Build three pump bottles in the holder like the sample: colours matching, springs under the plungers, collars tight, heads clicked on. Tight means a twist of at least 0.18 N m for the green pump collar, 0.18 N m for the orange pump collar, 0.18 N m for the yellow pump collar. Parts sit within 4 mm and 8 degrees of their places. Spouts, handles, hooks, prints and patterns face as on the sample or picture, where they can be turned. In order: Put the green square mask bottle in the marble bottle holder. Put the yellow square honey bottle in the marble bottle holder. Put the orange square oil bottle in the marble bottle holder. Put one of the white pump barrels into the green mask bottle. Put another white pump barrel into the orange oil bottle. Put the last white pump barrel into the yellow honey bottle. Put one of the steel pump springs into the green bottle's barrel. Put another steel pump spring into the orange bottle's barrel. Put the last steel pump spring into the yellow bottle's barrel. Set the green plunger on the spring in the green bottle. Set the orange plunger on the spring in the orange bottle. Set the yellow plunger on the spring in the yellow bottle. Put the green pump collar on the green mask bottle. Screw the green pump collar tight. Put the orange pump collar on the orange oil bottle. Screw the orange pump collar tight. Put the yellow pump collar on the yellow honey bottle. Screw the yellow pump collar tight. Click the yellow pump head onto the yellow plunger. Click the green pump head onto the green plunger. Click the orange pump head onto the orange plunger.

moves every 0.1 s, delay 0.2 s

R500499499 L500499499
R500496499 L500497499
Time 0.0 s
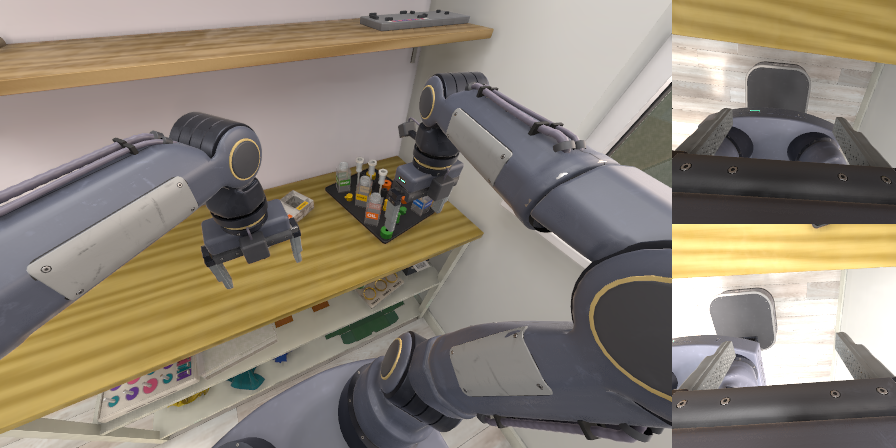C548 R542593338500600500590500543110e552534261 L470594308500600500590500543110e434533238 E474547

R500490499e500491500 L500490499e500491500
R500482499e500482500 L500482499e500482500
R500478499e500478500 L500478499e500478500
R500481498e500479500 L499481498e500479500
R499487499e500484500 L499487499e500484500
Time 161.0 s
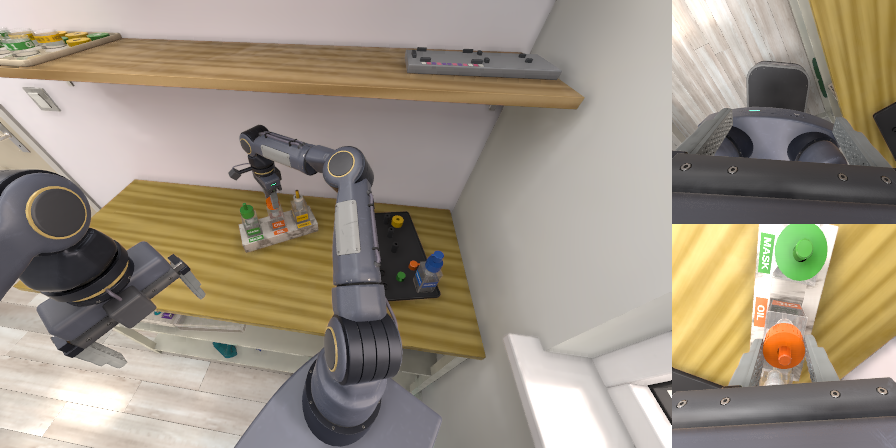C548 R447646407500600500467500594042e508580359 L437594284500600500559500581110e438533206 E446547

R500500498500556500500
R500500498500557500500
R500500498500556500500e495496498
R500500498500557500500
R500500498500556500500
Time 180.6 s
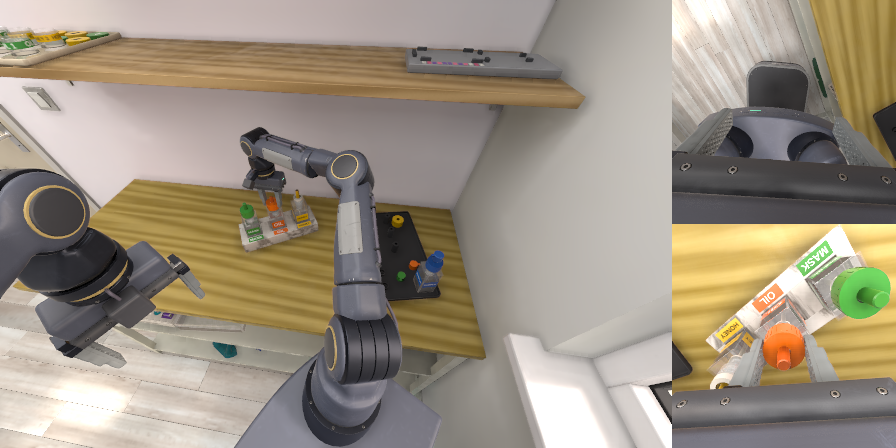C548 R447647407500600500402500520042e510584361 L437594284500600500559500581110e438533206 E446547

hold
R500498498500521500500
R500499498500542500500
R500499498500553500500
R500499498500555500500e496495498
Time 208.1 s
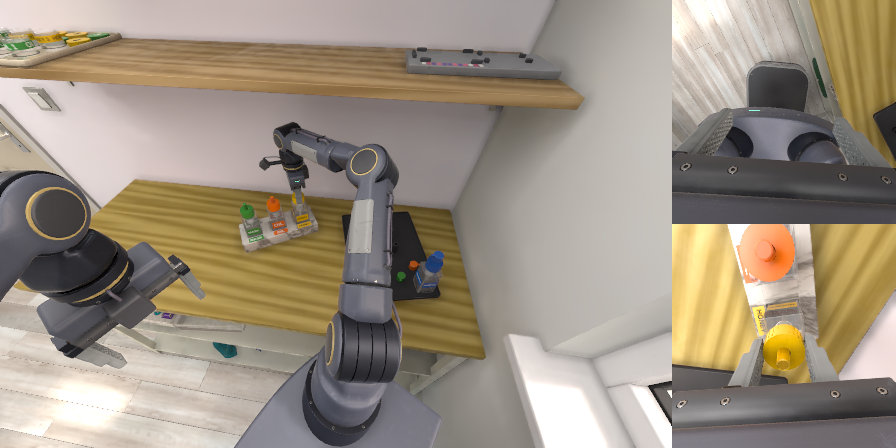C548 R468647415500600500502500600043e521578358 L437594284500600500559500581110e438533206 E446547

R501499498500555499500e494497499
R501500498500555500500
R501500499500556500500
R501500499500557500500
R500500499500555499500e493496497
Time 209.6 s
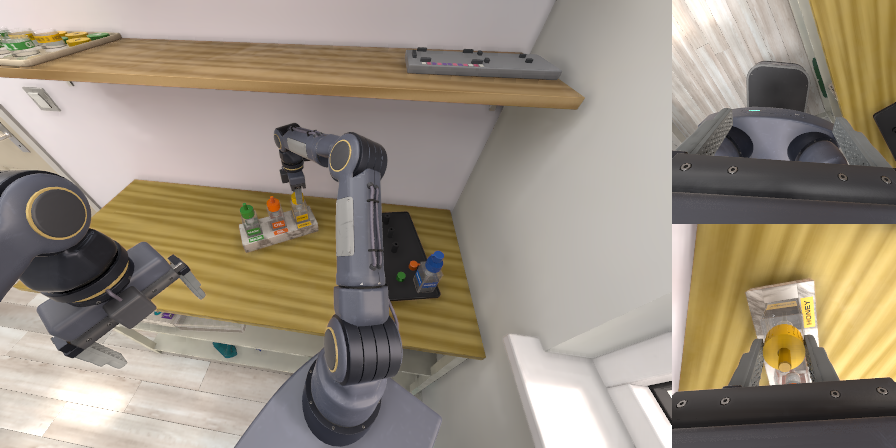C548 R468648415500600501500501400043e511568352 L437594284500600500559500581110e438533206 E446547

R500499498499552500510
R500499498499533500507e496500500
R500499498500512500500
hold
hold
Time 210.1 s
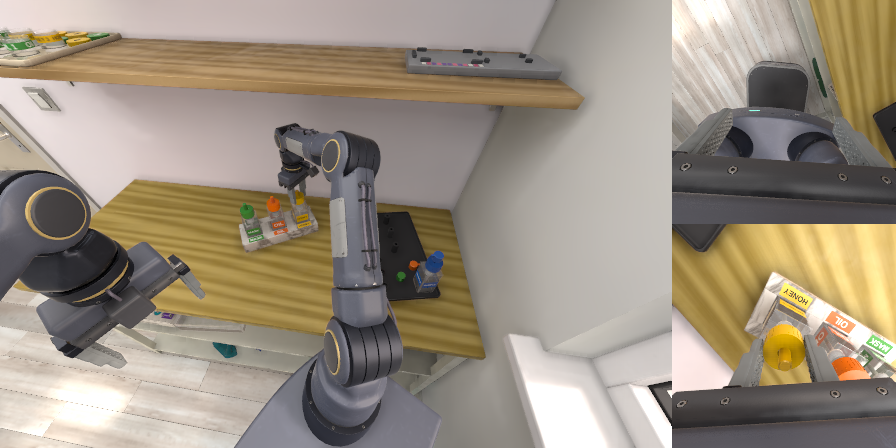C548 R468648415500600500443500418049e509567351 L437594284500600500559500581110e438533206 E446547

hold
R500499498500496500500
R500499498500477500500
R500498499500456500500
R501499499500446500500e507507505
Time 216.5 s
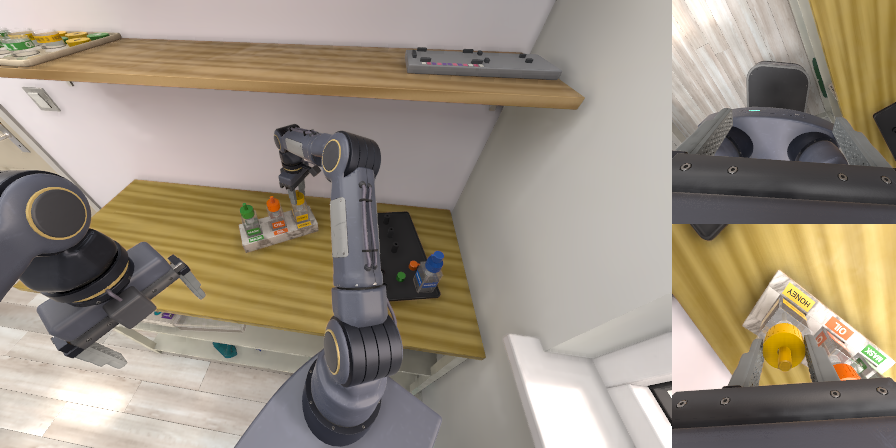C548 R468648415500600500447500415043e508567351 L437594284500600500559500581110e438533206 E446547

hold
R500499498500501500512
hold
hold
R500499498
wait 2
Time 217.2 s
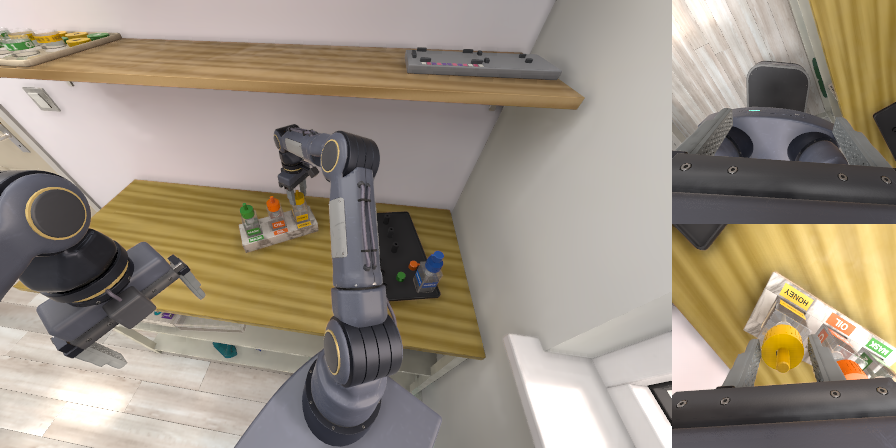C548 R468648415500600500446500416055e508567351 L437594284500600500559500581110e438533206 E446547

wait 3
R501490498
R503481497500500500486e505496497
R511480495
R521486493
R531498489
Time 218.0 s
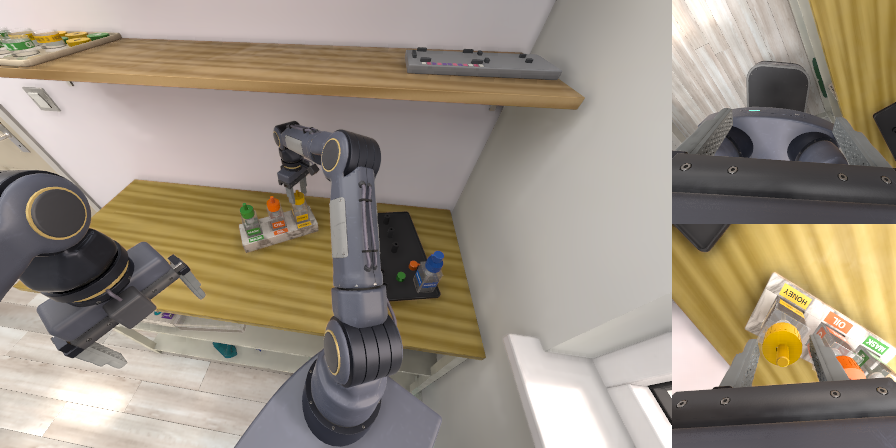C548 R469644415500600500446500416055e511564350 L437594284500600500559500581110e438533206 E446547

R539510487
R542519486
R542523486
R542524485
R543524485
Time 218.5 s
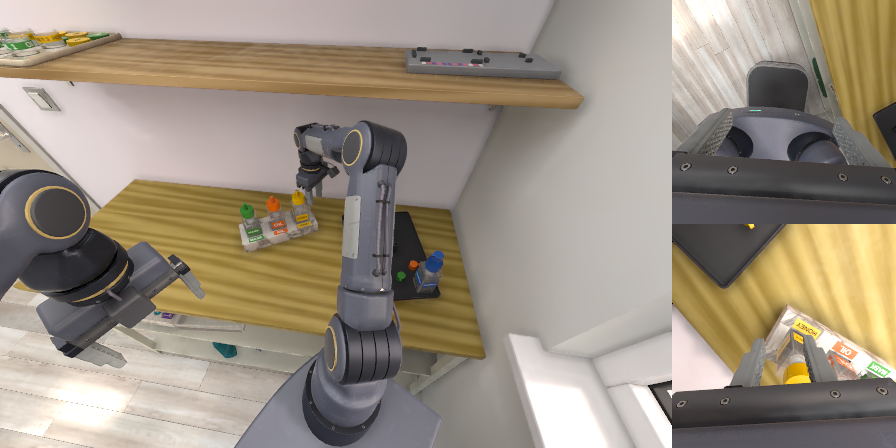C548 R488648409500600500446500416041e521558344 L437594284500600500559500581110e438533206 E446547

R544525486e520499495
R542524486
R540525487
R538524487
R529520490
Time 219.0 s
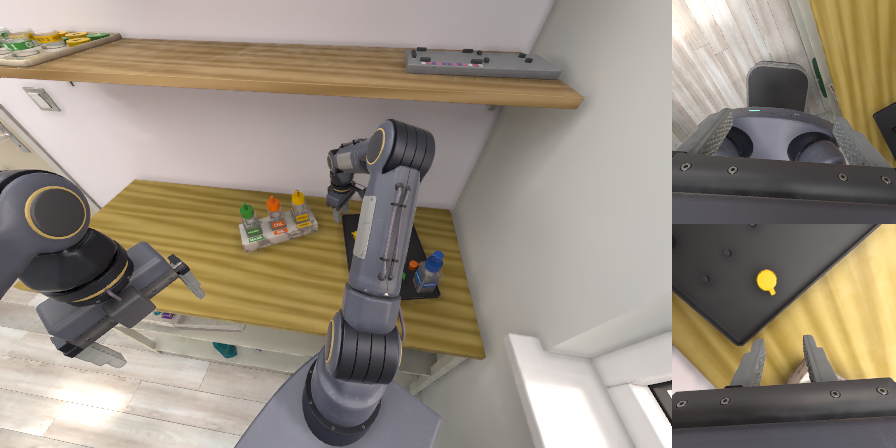C548 R511662402500600500446500416041e530557341 L437594284500600500559500581110e438533206 E446547

R518515493
R508508496
hold
hold
hold
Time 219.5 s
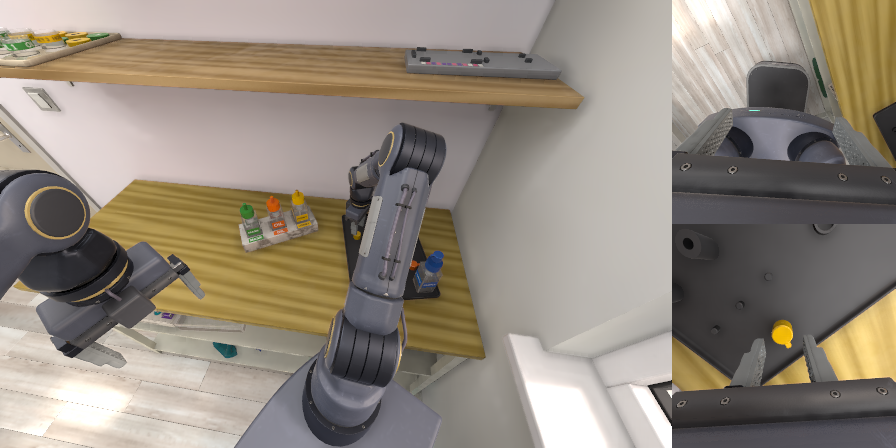C548 R521670398500600500446500416041e533559341 L437594284500600500559500581110e438533206 E446547

R501499499
R501505499
R501515499
R500520500
R500519500
R500513499
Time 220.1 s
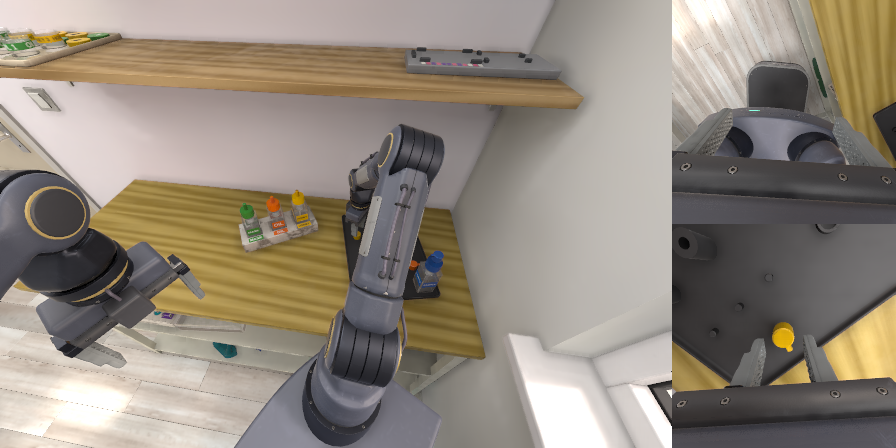C548 R522675398500600500446500416041e533562344 L437594284500600500559500581110e438533206 E446547

hold
R500500498
hold
R500499499500500500481
hold
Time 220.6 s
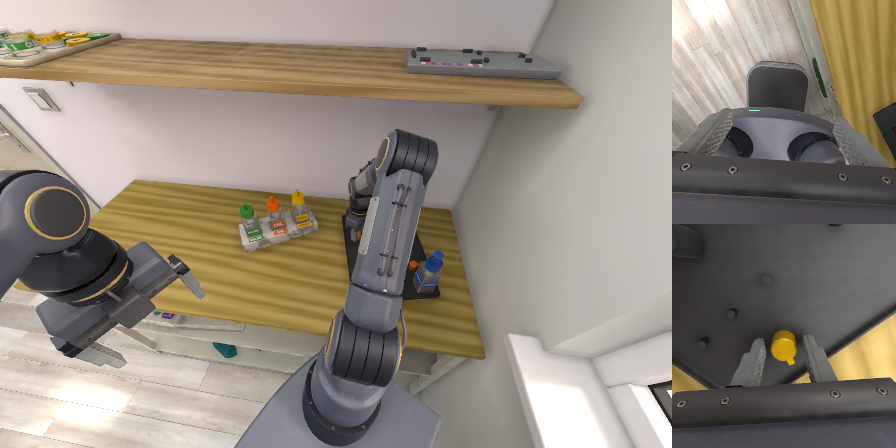C548 R522680399500600500446500416041e533564346 L437594284500600500559500581110e438533206 E446547

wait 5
R500499499500500500495
hold
hold
hold
R500489498e504496495
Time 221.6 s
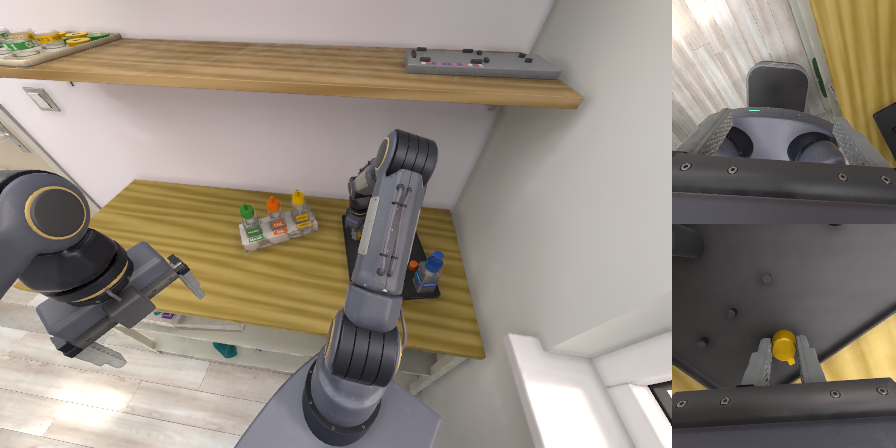C548 R522679399500600500446500416026e533564346 L437594284500600500559500581110e438533206 E446547

R499479499
R494471501500494500500
R487469503500487500500
R480469505500476500500
R475470506500467500500
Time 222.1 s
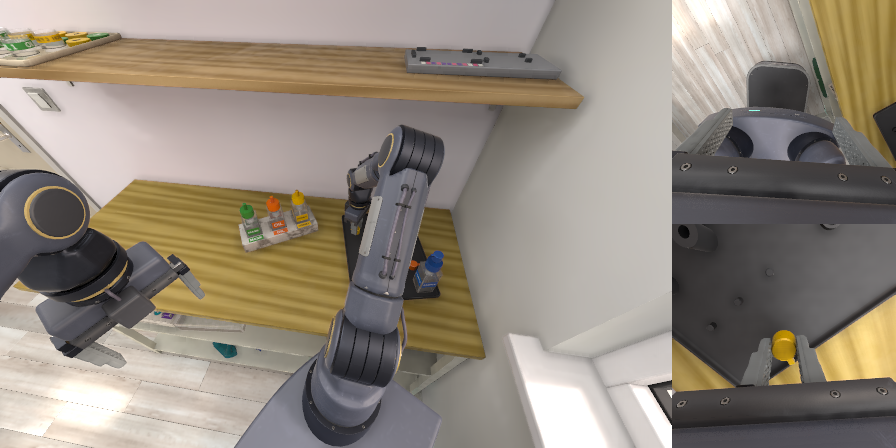C548 R519669399500600500454500411026e533559342 L437594284500600500559500581110e438533206 E446547

R472472507500463500500
R470472508500462500500e498501502
R470473508500461500500
R470475508500462500500
R469475508500463500500
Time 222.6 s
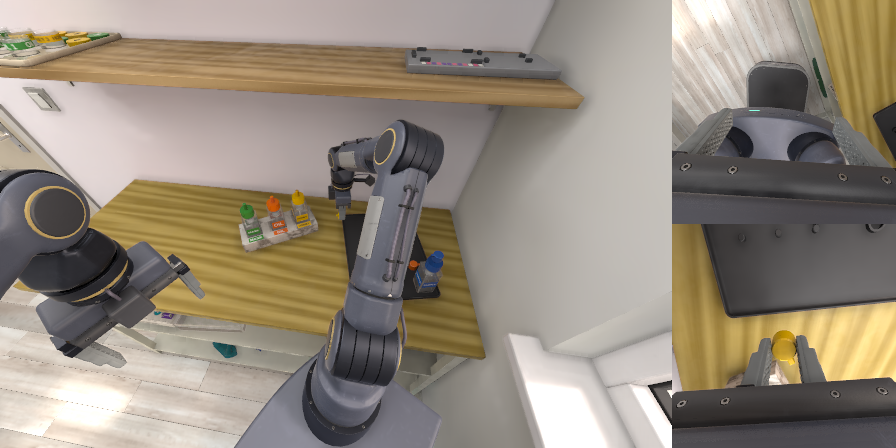C548 R504654404500600500520500402026e531557341 L437594284500600500559500581110e438533206 E446547

R468475509500461500500
R468476509500462500500
R468476509500462500500
R467477509500462500500e489513513
R468478508500462500500
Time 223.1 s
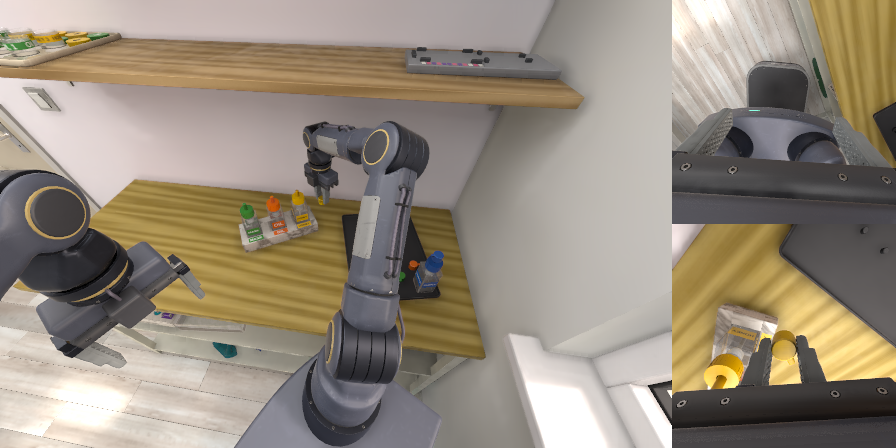C548 R485640410501600500584500445026e526561345 L437594284500600500559500581110e438533206 E446547

R468480509500463500500
R468483508500466500500
R475493506500476500500
R483500504500487500500
R492502501501495500500
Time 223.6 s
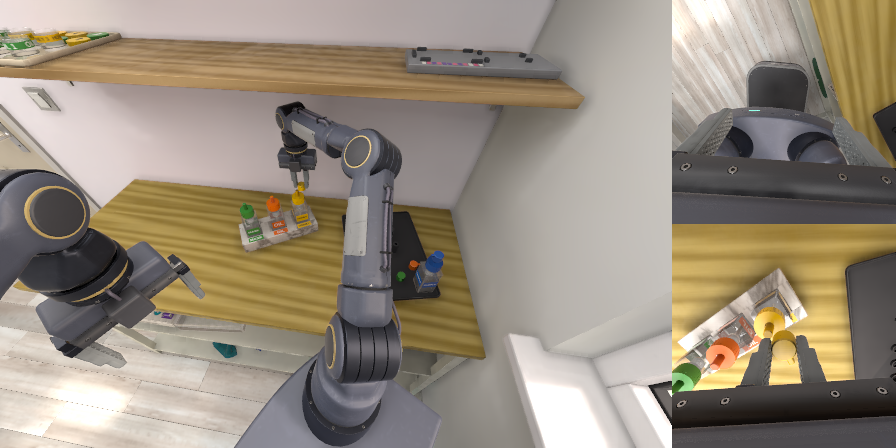C548 R470632415501600500600499497026e517568352 L437594284500600500559500581110e438533206 E446547

hold
hold
hold
R500503499500500500490
R500507499
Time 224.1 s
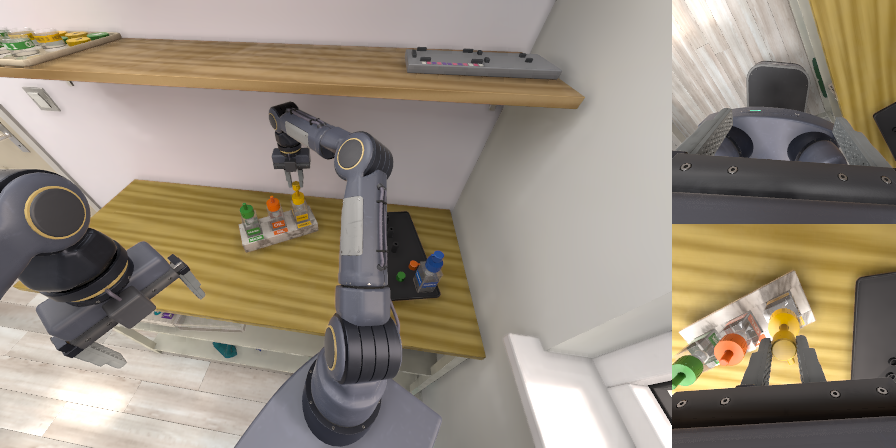C548 R468633415501600500600499501026e515569353 L437594284500600500559500581110e438533206 E446547

R501510499500499500500
R501509499
R500505499
hold
hold
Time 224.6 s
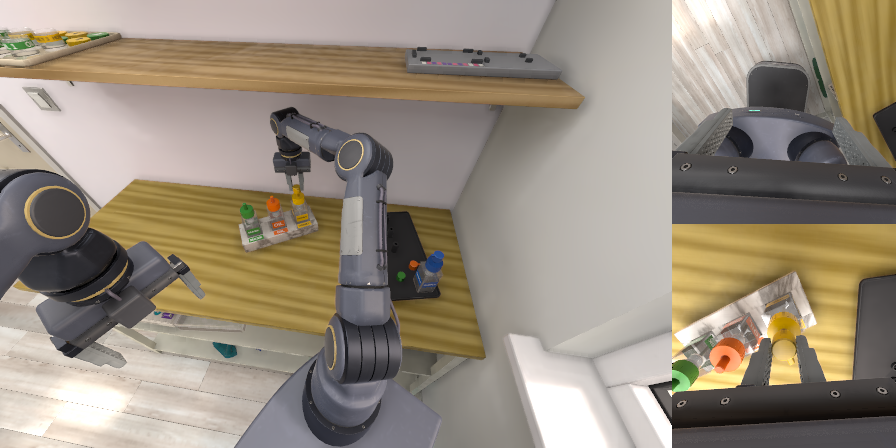C548 R468637416501600501600499502026e515570354 L437594284500600500559500581110e438533206 E446547

hold
R500504498
R501507498
R501508498
R500510498
R500512499
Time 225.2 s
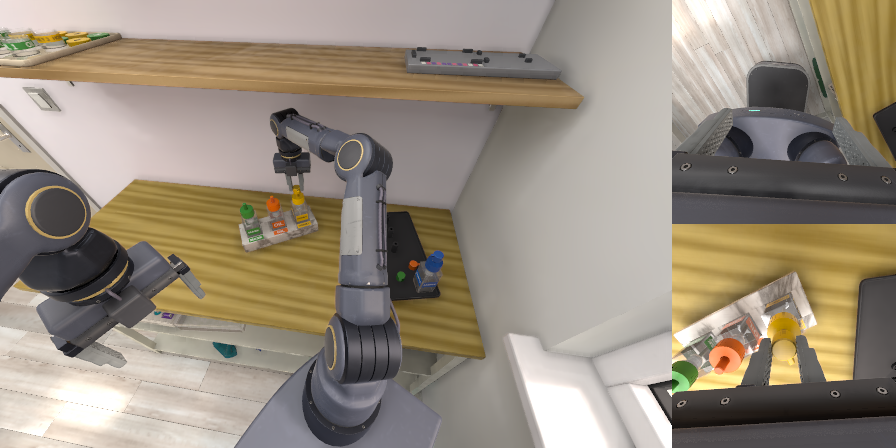C548 R468637416500600501600500502026e515570354 L437594285500600500559500581110e438533206 E446547

R500514499499500500500
R501516498
R501517498
R501515498
hold
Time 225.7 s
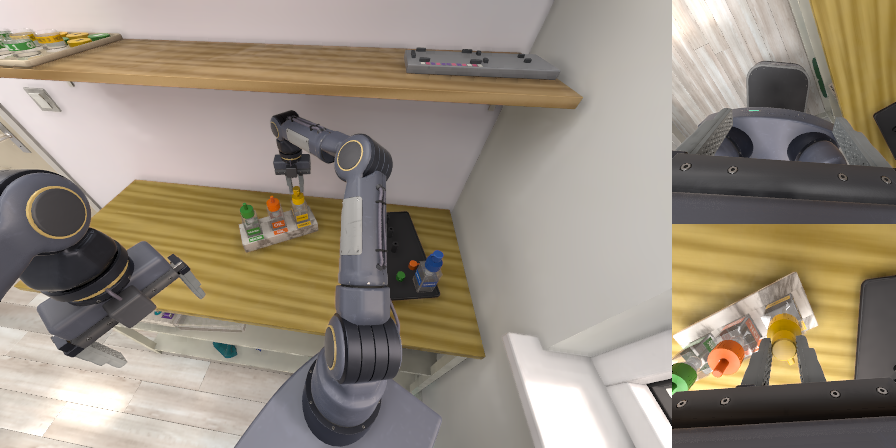C548 R468639416500600501600500502026e515570354 L437594285500600500559500581110e438533207 E446547

hold
R501511499
R501506499
R501503499
R501500498499500500513
R501499498
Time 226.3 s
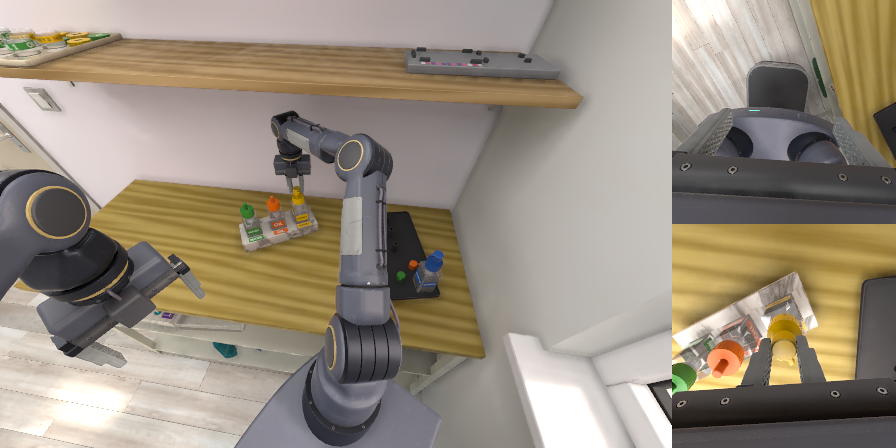C548 R468639416500600500600500502026e515570354 L437594284500600500559500581110e438533206 E446547

hold
hold
hold
hold
hold
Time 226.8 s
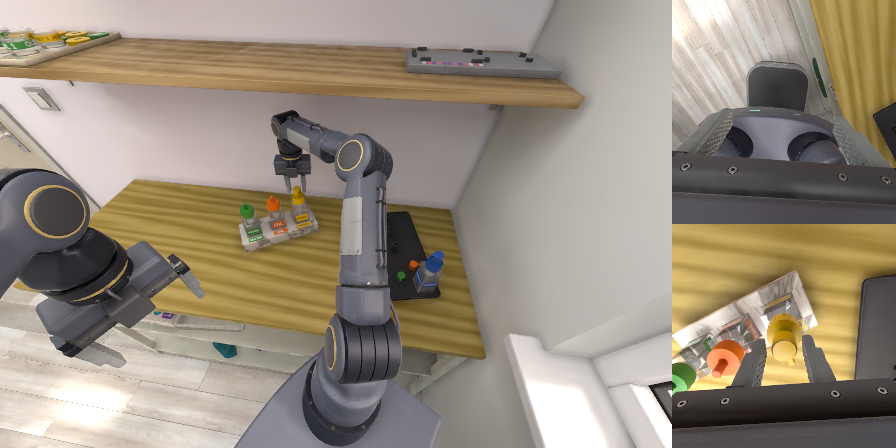C548 R468639415500600500600500502039e516570354 L437594284500600500559500581110e438533206 E446547

hold
R501490498e502500500
R503481496
R510479491
R519483485500498500500
R529493479500496500500
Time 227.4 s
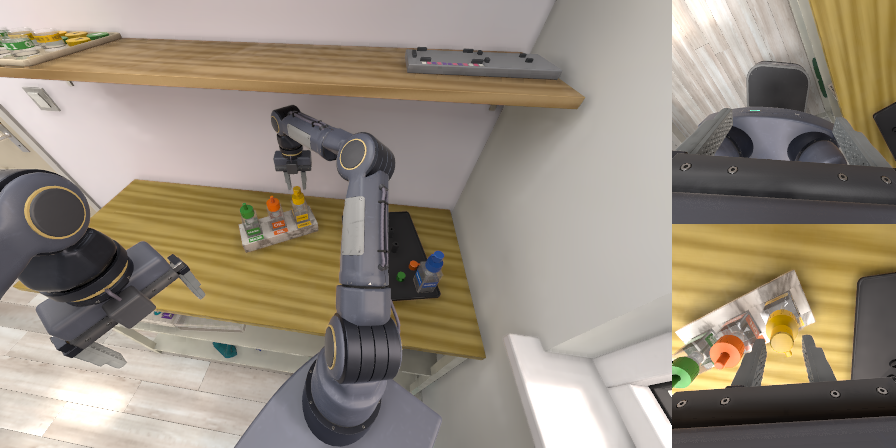C548 R471632413500600500600500503039e518568352 L437594284500600500559500581110e438533205 E446547

R536505474500494500500
R543514469500493500500
R545519467500492500500e529480471
R548521466500492500500e526481470
R548521466500492500500
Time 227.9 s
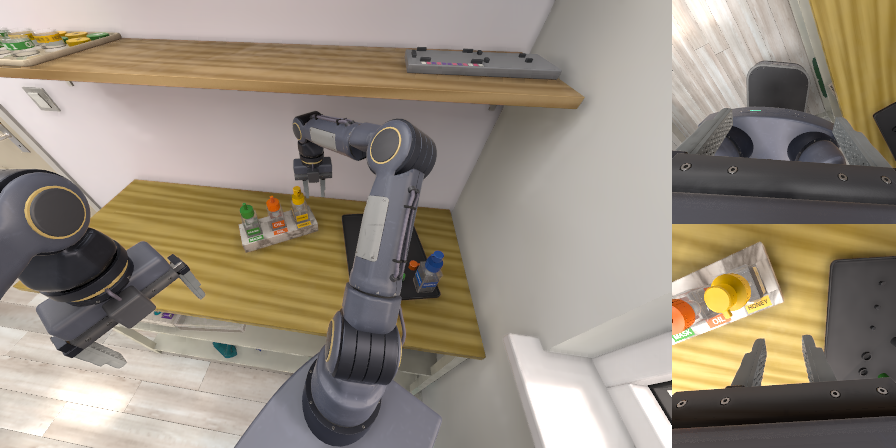C548 R490637400500600500599500513039e532555338 L437594284500600500559500581110e438533206 E446547

R547521466499492500500
R548522465499492500500
R547521466500492500500
R547521467500492500500
R548522466500492499500
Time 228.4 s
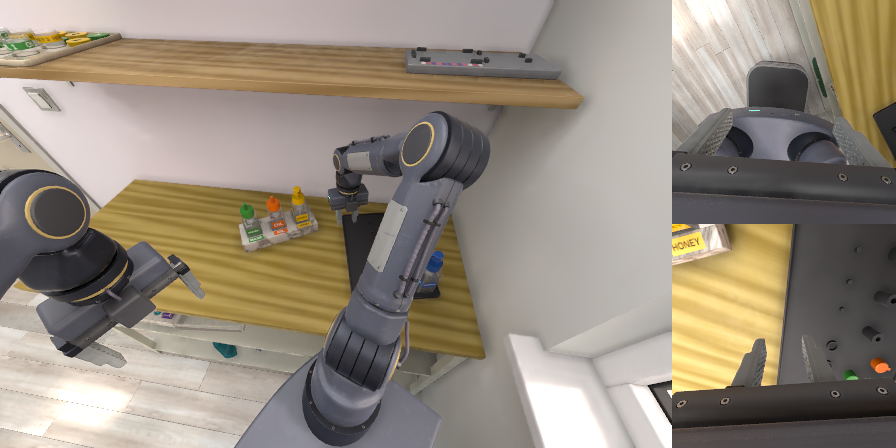C548 R518650381500600500595500530039e538546322 L437594284500600500559500581110e438533206 E446547

R546521467500492499500
R547522466500492500500
R546522467500492500500e508500493
R544522468500492500500
R540521471500493500500
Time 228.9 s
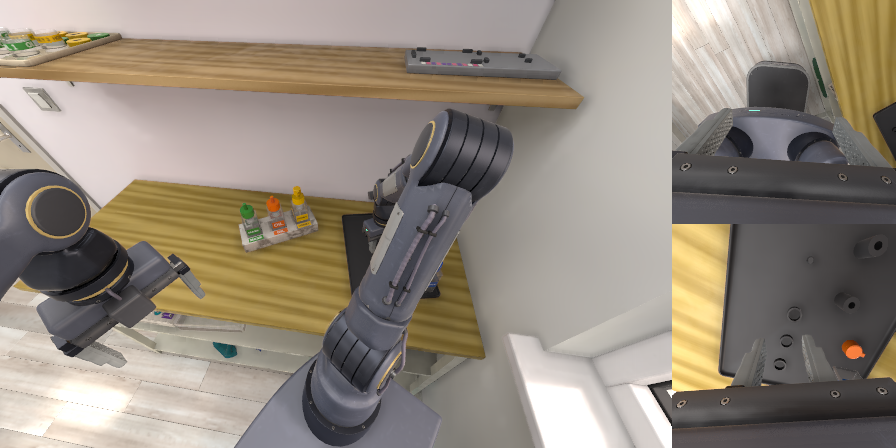C548 R541662365500600500591500542039e540543315 L437594285500600500559500581110e438533206 E446547

R530517478
R518512487500498499500
R509507493
R502501497
hold
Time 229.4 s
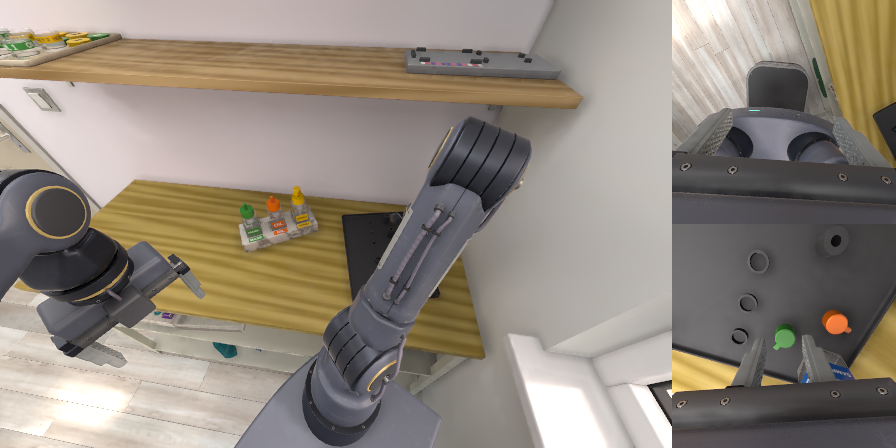C548 R554670355500600500587500549039e545545315 L437594284500600500559500581110e438533206 E446547

hold
hold
hold
R500499500
hold
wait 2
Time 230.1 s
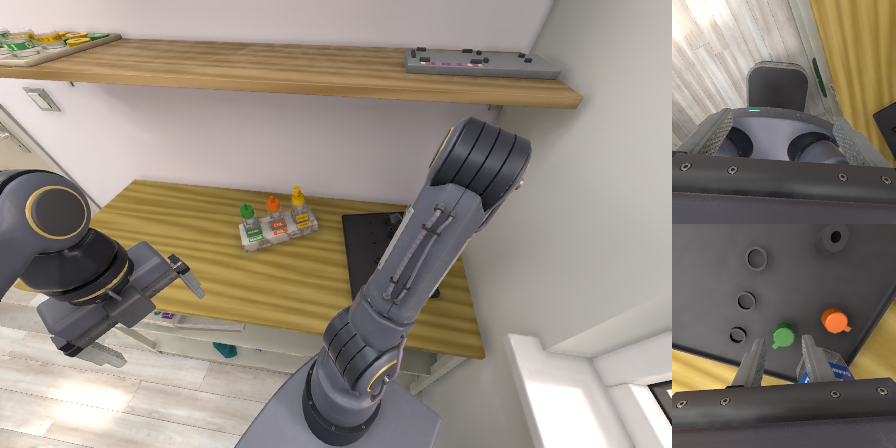C548 R554670356500600500587500548039e545545315 L437594284500600500559500581110e438533206 E446547

R499510499
R499520499
R500522499
R500517499
R500510499
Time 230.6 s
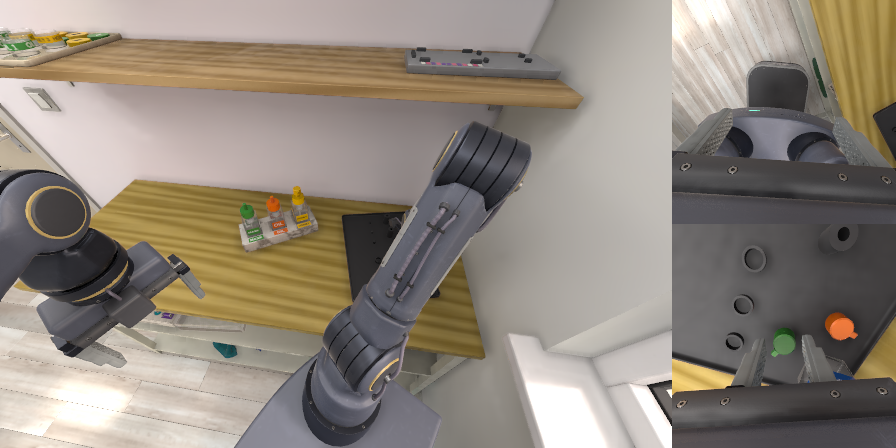C548 R554678355500600500587500548039e549549319 L437594284500600500559500581110e438533206 E446547

R500503499500500500500
hold
R500498499500500500483
hold
R500499499
hold
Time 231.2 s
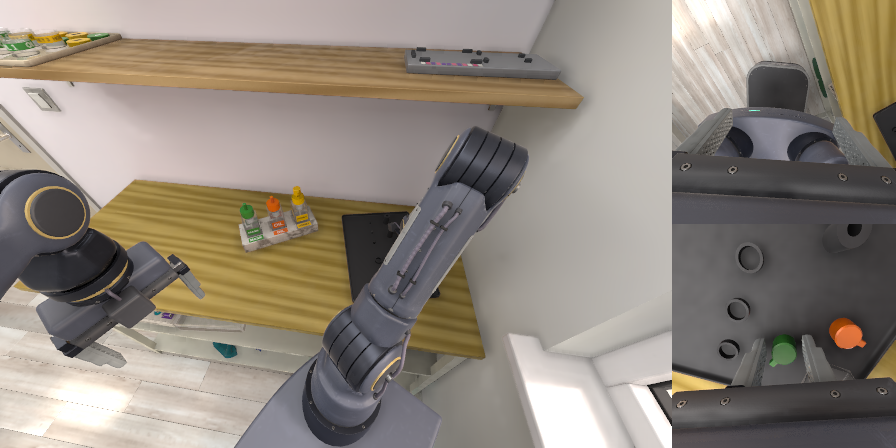C548 R554679356500600500587500548039e550551321 L437594284500600500559500581110e438533206 E446547

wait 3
R500499499500500500495
hold
hold
R500491499
R499482500
R492480501
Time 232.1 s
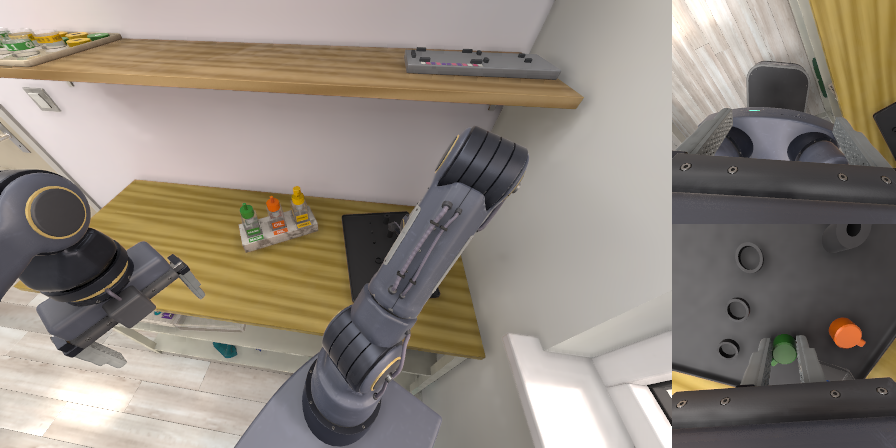C548 R554678356500600500588500548026e550550320 L437594284500600500559500581110e438533206 E446547

R483483504500498500500
R470483509500495500500
R457480514500493500500
R448479516500492500500
R444480517500491501500
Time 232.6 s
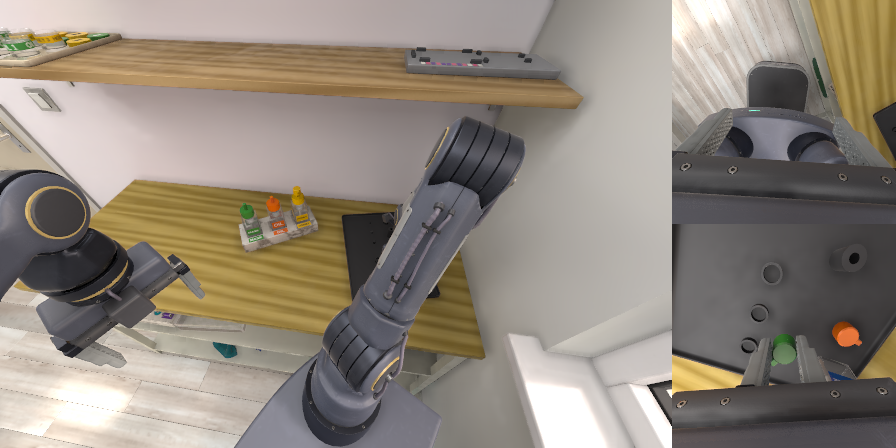C548 R542668360501600500584500554026e541544316 L437594284500600500559500581110e438533206 E446547

R444480518500490501500
R443480518500490500500
R443481518500491500500
R442481519500491501500
R443481518500491501500
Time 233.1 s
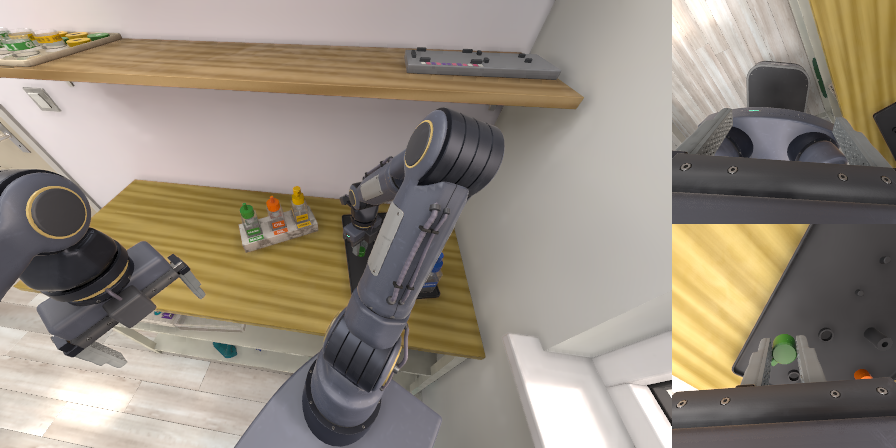C548 R511657370501600500574500568026e537544320 L437594285500600500559500581110e438533206 E446547

R443481518501491500500e495515527
R441481518501490500500
R442482518500490500500
R443482518500491500500
R442481518501491501500
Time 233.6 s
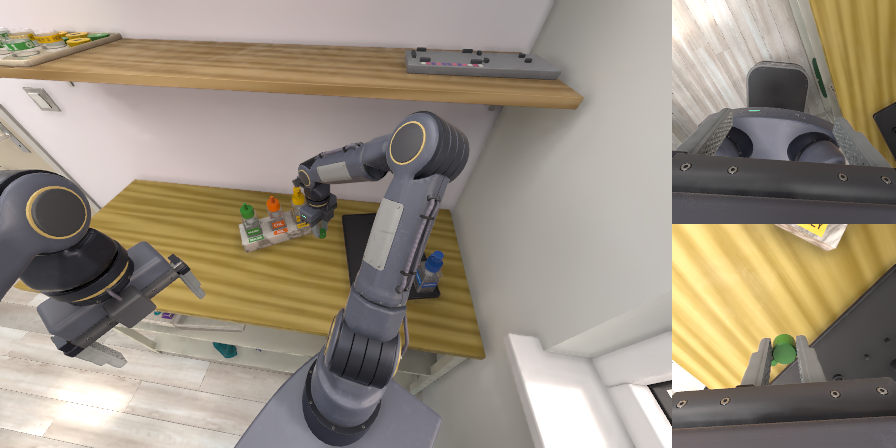C548 R483649380501600500562500579026e532553335 L437594284500600500559500581110e438533206 E446547

R442482517501491501500
R442481518500490500500e464526528
R443482518500490500500e458528525
R444482518501491501500e453526519
R445483517501492501500
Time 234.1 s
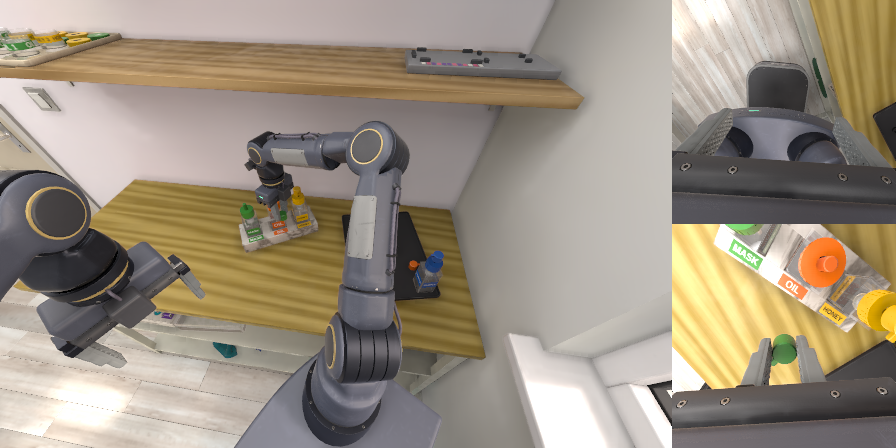C548 R449638391501600499545501589026e514565350 L437594284500600500559500581110e438533206 E446547

R451486515501493500500
R462493512501494500500
R476498507
R489500503
hold
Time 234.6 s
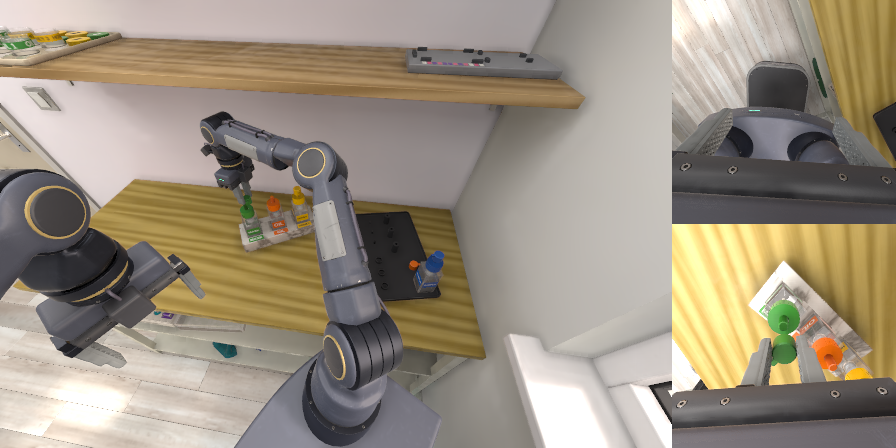C548 R426633399501600500535500594026e490577354 L437594284500600500559500581110e439533206 E446547

hold
hold
R500503499500499500490
R500507499
R501509499
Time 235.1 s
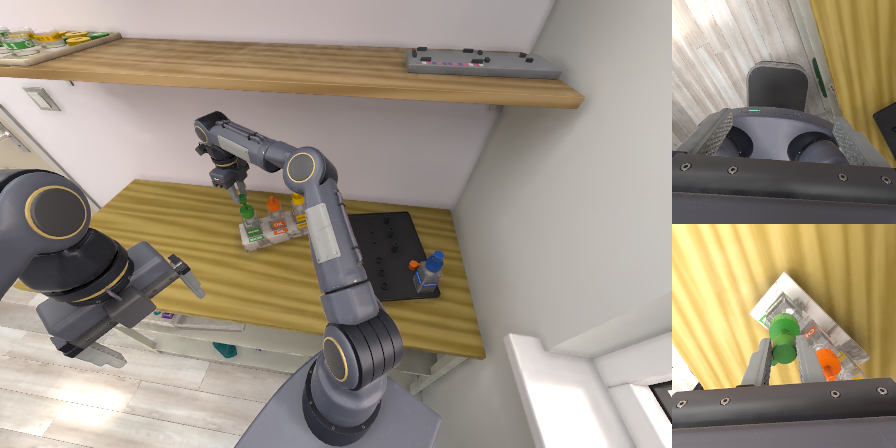C548 R425634399500600500534500594026e489577354 L437594284500600500559500581110e439533206 E446547

R501508499
R501505499
R500503499
hold
hold
